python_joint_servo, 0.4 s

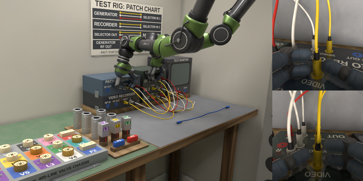R joints -30 26 63 -38 -105 -66, 565 -25 152, 5 -1 -100, -3 100 -1, 19, tips 0 -19 130, 12 17 130, -12 17 131. L joints -4 17 75 -20 -87 -97, 582 178 132, -2 -34 -94, 20 92 -34, 14, tips 0 15 127, 12 -17 130, -12 -16 130. Torso joints 757. Base. Camera -327 1110 413, 66 -72 -21, -73 -68 3
right.servo_j([-0.521, 0.450, 1.106, -0.666, -1.833, -1.152])
right.gripper.move(0.019)
right.move_thumb(0.000, -0.019, 0.130)
right.move_index(0.012, 0.017, 0.130)
right.move_middle(-0.012, 0.017, 0.131)
left.servo_j([-0.067, 0.301, 1.308, -0.348, -1.516, -1.686])
left.gripper.move(0.014)
left.move_thumb(0.000, 0.015, 0.127)
left.move_index(0.012, -0.017, 0.130)
left.move_middle(-0.012, -0.016, 0.130)
torso.move(0.757)
base.move(0.000, 0.000, 0.000)

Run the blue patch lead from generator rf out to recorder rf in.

right.servo_j([-0.527, 0.197, 1.556, -0.639, -1.876, -1.010])
right.move_thumb(0.000, -0.018, 0.129)
right.move_middle(-0.012, 0.018, 0.130)
left.servo_j([-0.081, 0.215, 1.504, -0.349, -1.682, -1.595])
left.gripper.move(0.017)
left.move_thumb(0.000, 0.017, 0.129)
left.move_middle(-0.012, -0.018, 0.130)
